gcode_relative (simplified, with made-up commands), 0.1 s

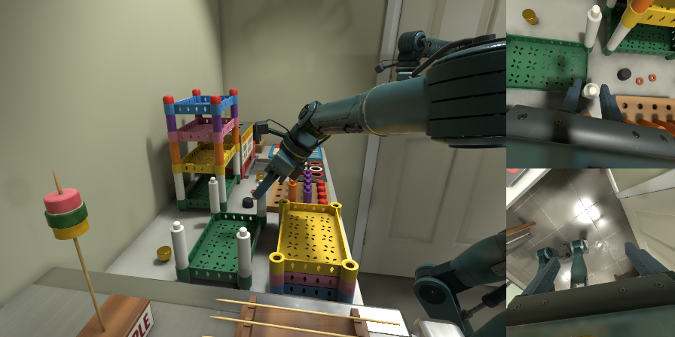R 347 -288 233, 0 0 -100, 0 -100 0, 110. L 606 247 106, 57 10 -82, 17 -98 0, 31. Base. Camera 348 751 379, 45 -82 -36, -88 -48 -2

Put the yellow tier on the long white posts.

T2 G91 G1 X-5.7 Y-0.4 Z9.0
